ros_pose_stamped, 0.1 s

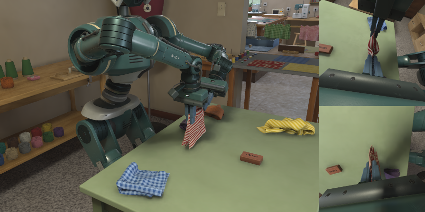R 380 -82 928, -3 10 -99, -100 1 3, 4. L 375 29 942, -3 -78 -62, -100 0 4, 4. Base. Camera 849 -977 1362, -52 78 -35, 83 55 -2
right_pose: {position: {x: 0.3797, y: -0.0818, z: 0.9282}, orientation: {x: -0.703, y: 0.709, z: 0.049, w: 0.024}}
right_gripper: {position: 0.0045}
left_pose: {position: {x: 0.3753, y: 0.0292, z: 0.9423}, orientation: {x: 0.643, y: -0.630, z: 0.293, w: 0.321}}
left_gripper: {position: 0.0035}
base: {forward: 0.0000, left: 0.0000, turn_left: 0.000}

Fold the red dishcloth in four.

right_pose: {position: {x: 0.4007, y: -0.0816, z: 0.9200}, orientation: {x: -0.703, y: 0.709, z: 0.059, w: 0.007}}
right_gripper: {position: 0.0041}
left_pose: {position: {x: 0.3966, y: 0.0290, z: 0.9331}, orientation: {x: 0.651, y: -0.624, z: 0.278, w: 0.331}}
left_gripper: {position: 0.0000}
base: {forward: 0.0000, left: -0.0002, turn_left: 0.000}
